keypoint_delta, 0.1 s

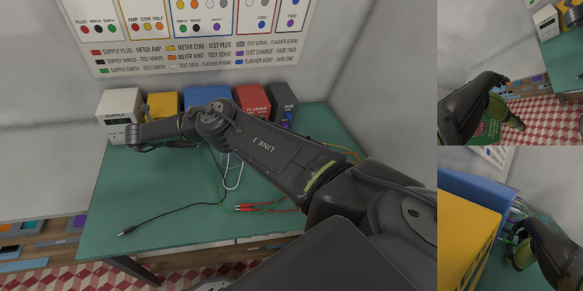R -77 552 499, 31 87 39, 92 -38 11, 0, tips 19 36 106, 22 56 109, 7 45 63, -10 44 56, -22 42 51. L -435 318 35, 0 100 0, 49 0 -87, 96, tips 15 12 123, 21 -106 124, 4 -106 125, -13 -107 122, -28 -104 102. Base. Head -29 49. Camera 576, 0 76 65, 100 0 0

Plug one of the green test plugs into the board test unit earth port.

R499499501500500501500500502t503516491i501484489m500500499r500500500l500500500 L500500501 B500500500
